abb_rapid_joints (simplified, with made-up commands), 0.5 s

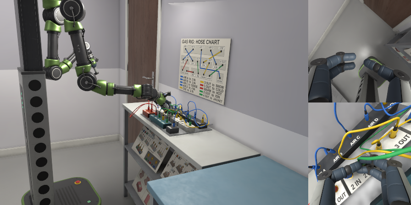R joints 22 3 83 58 -38 70, 632 -393 909, 62 -32 -72, -67 -69 -27, 0, tips 0 -4 127, 12 7 130, -12 -1 128. L joints 26 -14 140 27 -109 100, 357 343 1057, 11 33 -94, 48 -84 -24, 16, tips 0 17 130, 12 -16 131, -12 -16 130. Torso joints 743. Base. Camera -287 -1556 1334, 54 81 -24, 84 -55 3
T_ROB_R: MoveAbsJ [22.4,3.1,82.8,58.5,-38.2,69.6], v10, fine, tool0;
T_ROB_R: g_MoveTo 0.0;
T_ROB_R: Set_thumb [0.0,-4.2,127.0];
T_ROB_R: Set_index [11.5,7.5,130.0];
T_ROB_R: Set_middle [-11.5,-1.0,127.7];
T_ROB_L: MoveAbsJ [25.8,-14.0,140.4,27.2,-109.5,100.2], v10, fine, tool0;
T_ROB_L: g_MoveTo 16.1;
T_ROB_L: Set_thumb [0.0,17.1,129.8];
T_ROB_L: Set_index [11.5,-16.0,130.7];
T_ROB_L: Set_middle [-11.5,-16.1,130.5];
Set_torso [743.0];
Set_base [0.0,0.0,0.0];

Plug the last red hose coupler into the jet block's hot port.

T_ROB_R: MoveAbsJ [22.5,3.5,80.7,59.3,-37.9,68.6], v20, fine, tool0;
T_ROB_R: g_MoveTo 0.3;
T_ROB_R: Set_thumb [0.0,13.0,113.6];
T_ROB_R: Set_index [11.5,-8.3,120.0];
T_ROB_R: Set_middle [-11.5,-10.9,119.9];
T_ROB_L: MoveAbsJ [25.5,-13.9,140.4,27.0,-109.6,100.5], v10, fine, tool0;
T_ROB_L: Set_thumb [0.0,17.6,130.0];
T_ROB_L: Set_index [11.5,-15.5,131.1];
T_ROB_L: Set_middle [-11.5,-15.3,130.9];
Set_base [-0.1,0.0,0.0];
